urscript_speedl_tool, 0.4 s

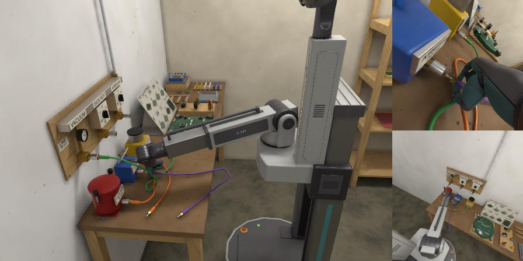R -271 905 1207, -1 100 0, 17 0 98, 0, tips 17 36 104, 19 59 104, 7 33 70, -8 29 64, -17 31 57. Base. Camera 925, -3 48 88, 100 6 0

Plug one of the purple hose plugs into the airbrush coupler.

speedl(in_tool([0.007, 0.001, -0.002, 0.01, 0.02, 0.03]), a=5)
rq_move(255)
set_thumb([0.000, 0.000, 0.000])
set_index([0.000, 0.000, 0.000])
set_middle([0.000, 0.000, 0.000])
set_ring([0.000, 0.000, 0.000])
set_little([0.000, 0.000, 0.000])
set_base([0.000, 0.000, 0.000])
